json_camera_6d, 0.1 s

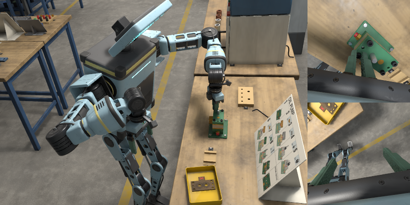R -47 156 1286, 11 80 59, -52 55 -65, 110. L 336 33 1732, 11 80 59, 25 55 -79, 12. Base. Camera 1196, -11 -80 -59
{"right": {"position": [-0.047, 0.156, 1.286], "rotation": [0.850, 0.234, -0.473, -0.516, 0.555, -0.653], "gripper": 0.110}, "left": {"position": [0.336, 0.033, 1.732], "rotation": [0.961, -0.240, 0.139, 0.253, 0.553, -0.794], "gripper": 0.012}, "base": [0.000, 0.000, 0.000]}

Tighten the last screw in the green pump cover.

{"right": {"position": [-0.046, 0.155, 1.285], "rotation": [0.849, 0.233, -0.473, -0.516, 0.555, -0.653], "gripper": 0.110}, "left": {"position": [0.336, 0.033, 1.732], "rotation": [0.967, 0.046, -0.250, -0.226, 0.600, -0.767], "gripper": 0.000}, "base": [0.000, 0.000, 0.000]}
